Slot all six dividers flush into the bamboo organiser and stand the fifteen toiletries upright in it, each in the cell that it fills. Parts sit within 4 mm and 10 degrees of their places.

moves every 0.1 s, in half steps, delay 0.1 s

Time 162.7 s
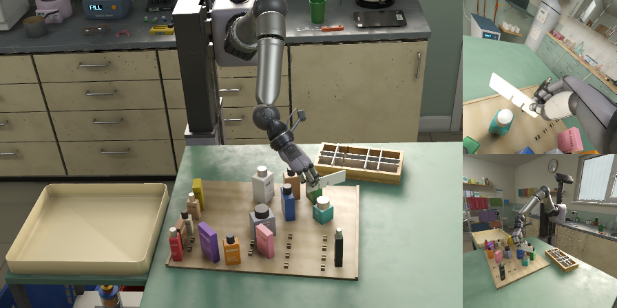C535 R532740560534594506541491409000t513535603i519545605m505544605r492536547e511653631

R575502648502434500500e531472544
R573502648502434500500e522474542
R574502646502434500500e518476539
R567500636502438500500e518480537
R561500621502446500500e517484533
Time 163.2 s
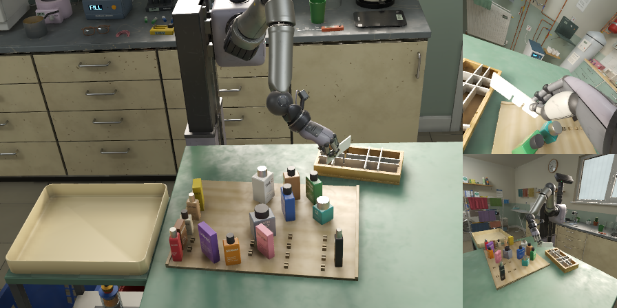C535 R547740591528594521578491438000t513535603i519545605m505544605r491537546e517646641

R552508604502454500500e517492523
R546520589502460500500e516502511
R535542571502468500500e518516491
R523566548502480500500e517534468
R512578526500490500500
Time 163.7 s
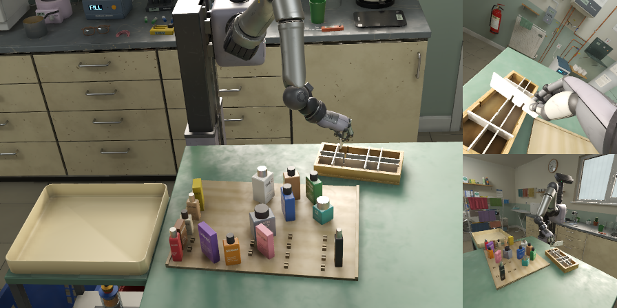C535 R557745611520594529593492464000t513535603i519545605m505544605r491537546e520645646

R504574511500496500500
R501554504
hold
hold
R500500502
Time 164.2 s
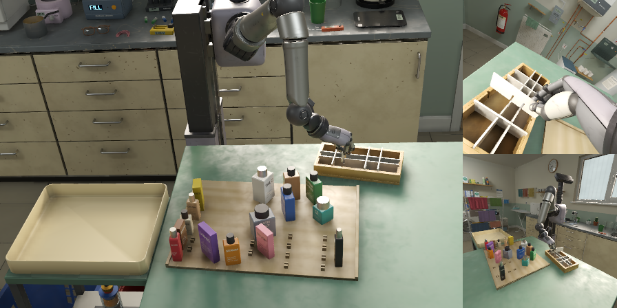C535 R558757613519594530594492467000t513535603i519545605m505544605r491537546e522653638

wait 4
Rt503531481m498481487
R500498500
hold
hold
hold
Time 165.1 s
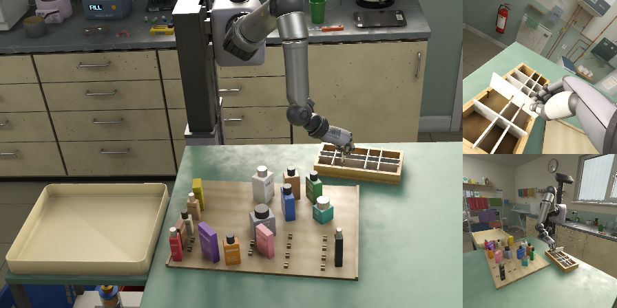C535 R558757613519594530594492467000t513535603i519545605m505544605r491537546e522653638

hold
R495504503497494493500
R493508505496490489500
R493512505496492489500
R497514504
R499516504
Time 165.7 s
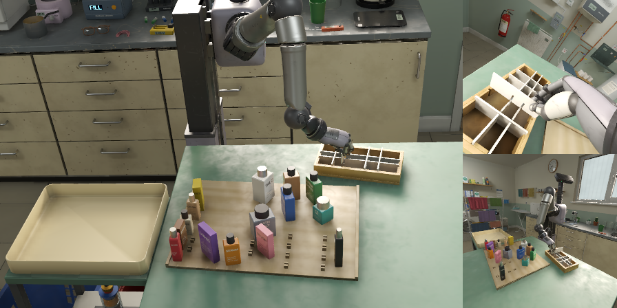C535 R558758613522593529595487471000t513535603i519545605m505544605r491537546e521655635

R502518502
hold
R502506500
R502502502
R504502501
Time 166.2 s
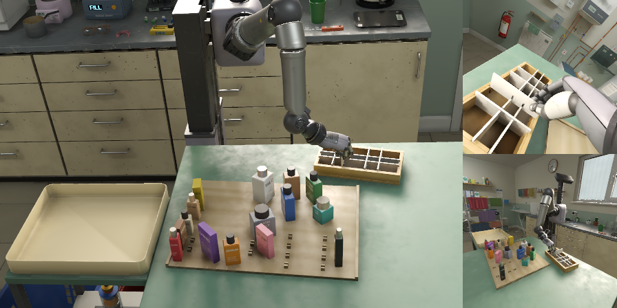C535 R558761613523593529595486471000t513535603i519545605m505544605r491537546e521657633

hold
R504500501
hold
R502500502
R500500502
